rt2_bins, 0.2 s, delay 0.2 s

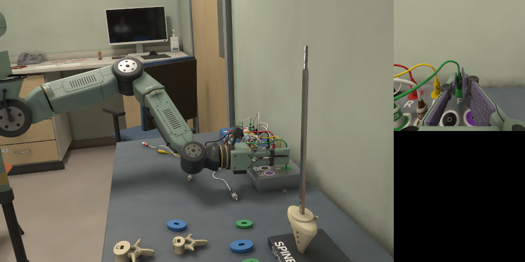R 965 -182 842, 100 -7 -6, -7 -100 1, 11. Base. Camera 608 -1082 1221, 13 94 -30, 99 -16 -6

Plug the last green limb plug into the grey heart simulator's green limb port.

0 128 128 124 128 128 128 255 128 128 128
